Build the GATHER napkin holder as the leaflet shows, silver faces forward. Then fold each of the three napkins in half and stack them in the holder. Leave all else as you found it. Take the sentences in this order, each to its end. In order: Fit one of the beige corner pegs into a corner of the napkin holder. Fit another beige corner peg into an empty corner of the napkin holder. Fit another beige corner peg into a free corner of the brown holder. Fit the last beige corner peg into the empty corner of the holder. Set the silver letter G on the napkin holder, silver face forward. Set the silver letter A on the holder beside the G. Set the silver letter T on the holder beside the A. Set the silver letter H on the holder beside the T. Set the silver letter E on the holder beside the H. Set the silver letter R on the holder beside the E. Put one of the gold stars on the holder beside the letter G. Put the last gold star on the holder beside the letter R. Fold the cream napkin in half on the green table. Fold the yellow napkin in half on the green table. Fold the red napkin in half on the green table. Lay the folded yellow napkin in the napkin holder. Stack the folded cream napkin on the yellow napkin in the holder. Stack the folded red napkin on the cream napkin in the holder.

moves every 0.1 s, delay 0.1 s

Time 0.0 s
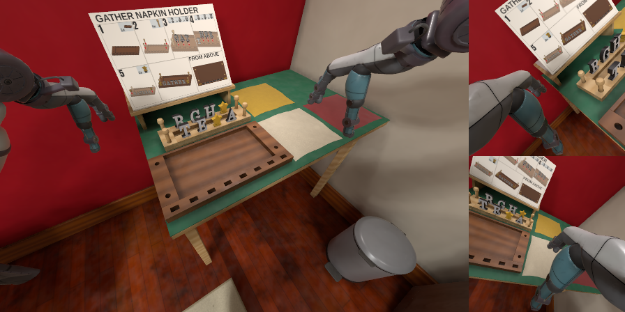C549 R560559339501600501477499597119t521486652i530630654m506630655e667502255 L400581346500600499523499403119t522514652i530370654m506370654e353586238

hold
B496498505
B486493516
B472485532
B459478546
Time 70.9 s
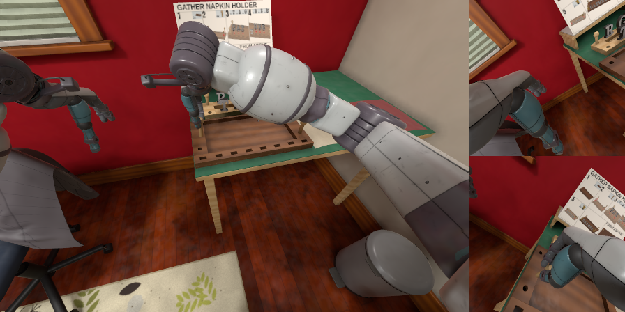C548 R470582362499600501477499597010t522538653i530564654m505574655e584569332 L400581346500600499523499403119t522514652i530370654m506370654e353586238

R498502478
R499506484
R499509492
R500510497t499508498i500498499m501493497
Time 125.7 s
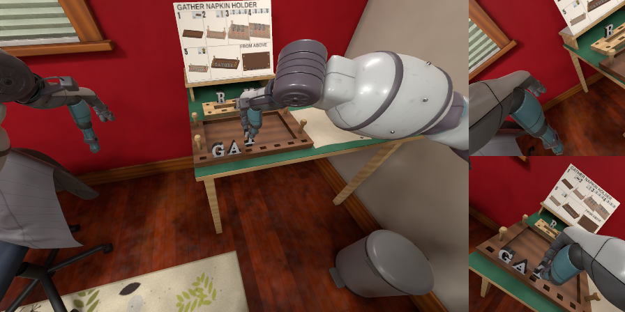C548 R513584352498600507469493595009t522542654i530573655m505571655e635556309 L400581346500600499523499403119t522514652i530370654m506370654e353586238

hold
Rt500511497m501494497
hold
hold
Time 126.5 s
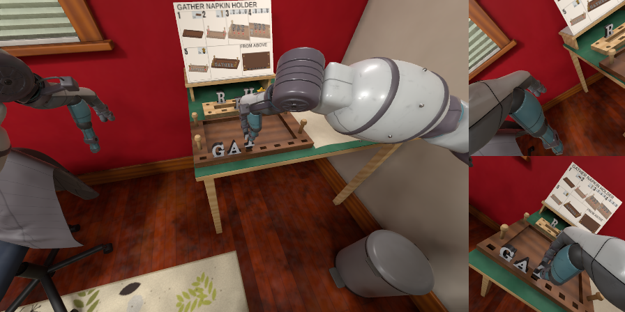C549 R513586352498600508468492594009t522542654i530573655m506570655e635557308 L400581346500600499523499403119t522514652i530370654m506370654e353586238

R501504500
R500504500
R500503500
R500503500
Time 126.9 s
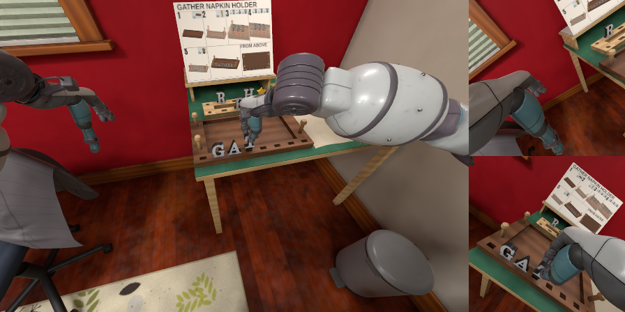C549 R513588352498600508468492594009t522542654i530573655m506570655e636558307 L400581346500600499523499403119t522514652i530370654m506370654e353586238

R500503499
R500504499
R500504500
R500504500
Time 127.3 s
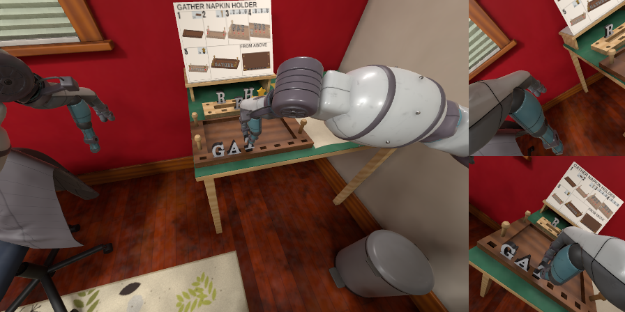C549 R513589352498600508468492594009t522542654i530573655m506570655e636558307 L400581346500600499523499403119t522514652i530370654m506370654e353586238

R500504500
R500504500e501498500
R500503500
R500503500
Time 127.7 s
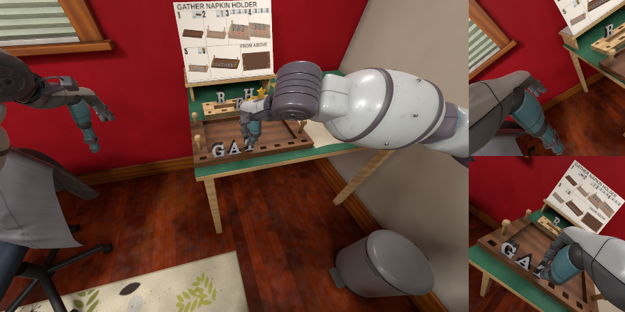C549 R513590352498600508468492594009t522542654i530573655m506570655e636559307 L400581346500600499523499403119t522514652i530370654m506370654e353586238

R500503500
R500504500
R500503500
R500503500
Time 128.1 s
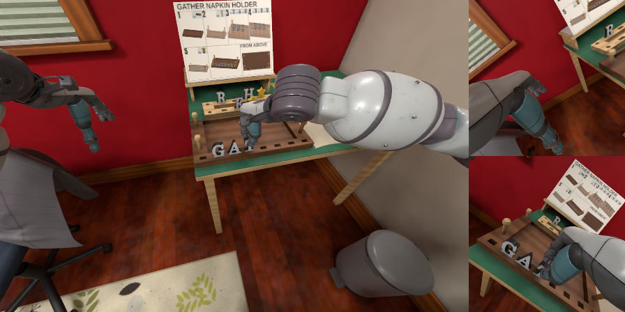C549 R513592352498600508468492594009t522542654i530573655m506570655e636559307 L400581346500600499523499403119t522514652i530370654m506370654e353586238

R500502500
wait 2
Rt500505499i500497499m500497499
Rt500499500i500499500m500499500
Ri500501500m500501500
Ri500501500
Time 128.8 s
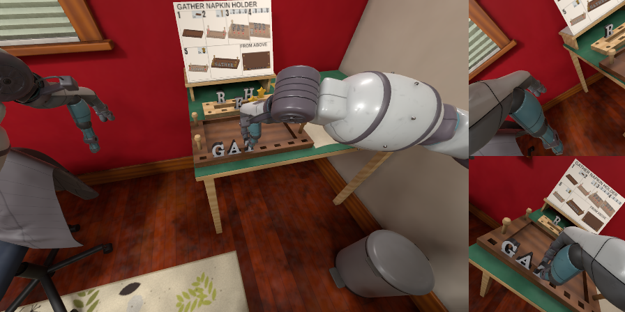C548 R513592352498600508468492594011t522540654i530573655m506571655e636559307 L400581346500600499523499403119t522514652i530370654m506370654e353586238

Rt500500499i500501500m500501500
Rt500499500i500502500m500502500
Rt500495500i500505500m500506500
Rt500493500i500508500m500510500
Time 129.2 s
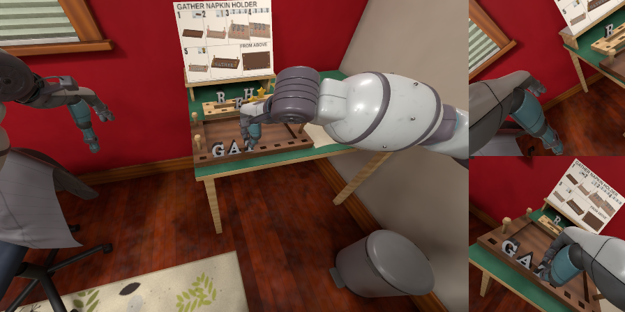C549 R513592352498600508468492594014t522539654i530575655m506573655e636559306 L400581346500600499523499403119t522514652i530370654m506370654e353586238

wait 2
Rt500499500
hold
Rt500501500
Rt500501500
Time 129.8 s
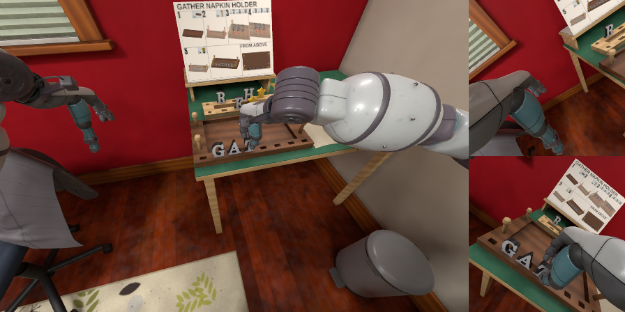C549 R513592352498600508468492594028t521534653i530583655m506582655e636559306 L400581346500600499523499403119t522514652i530370654m506370654e353586238

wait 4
R500495500
R500488500
R500483500
R500481502
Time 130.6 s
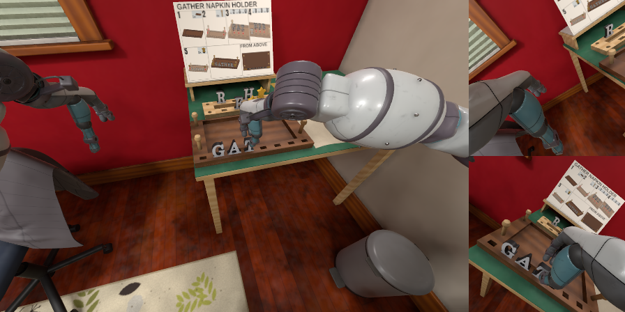C549 R513589352498600508468492594028t521534653i530583655m506582655e636558307 L400581346500600499523499403119t522514652i530370654m506370654e353586238

R500481508
R501483515
R501490522e497493504
R501496529e496495504
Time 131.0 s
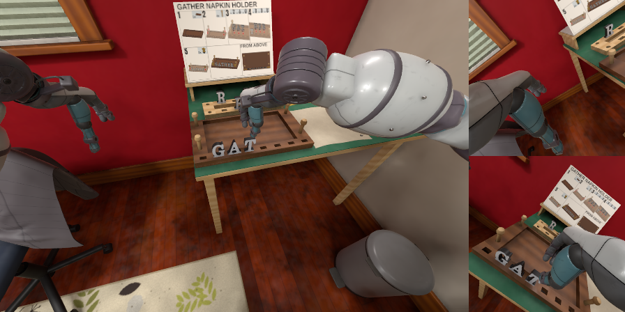C548 R513582356498600508468492594028t521534653i530583655m506582655e635556309 L400581346500600499523499403119t522514652i530370654m506370654e353586238

R501500533
R501501535500501500500
R501500537
R501500539501502500500
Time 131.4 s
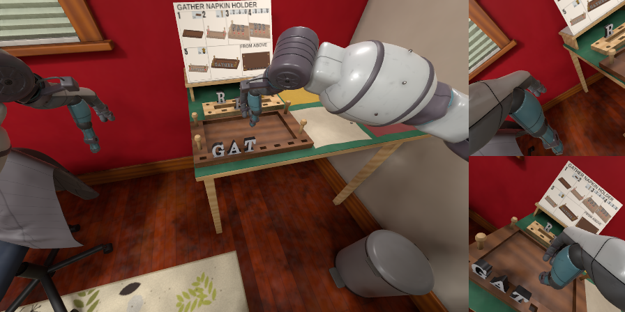C549 R514582369498600507468493595028t521534653i530583655m506582655e633555311 L400581346500600499523499403119t522514652i530370654m506370654e353586238

R501500540501502500500e489499509
R501501540500502500500e488497510
R502500542500503500500
R501500542
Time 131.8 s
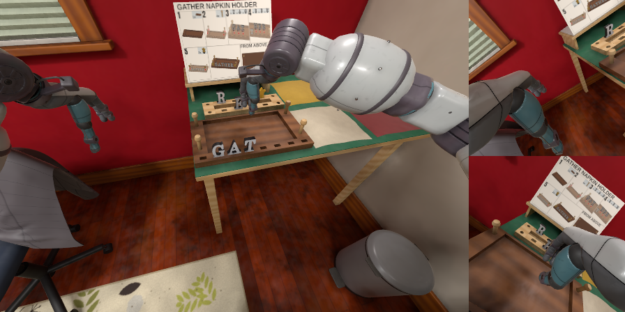C549 R514582386499600507471493595028t521534653i530583655m506582655e628555314 L400581346500600499523499403119t522514652i530370654m506370654e353586238

R501500543501502500500
R501500543501502500500
R502500542501503500500e484498511
R501500541e484497511
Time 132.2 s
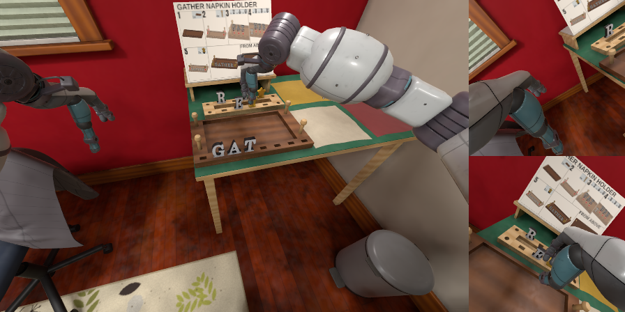C549 R515582404499600506474494596028t521534653i530583655m506582655e621556319 L400581346500600499523499403119t522514652i530370654m506370654e353586238

R501499541501502501500e483497511
R501500539
R501500538
R501501536
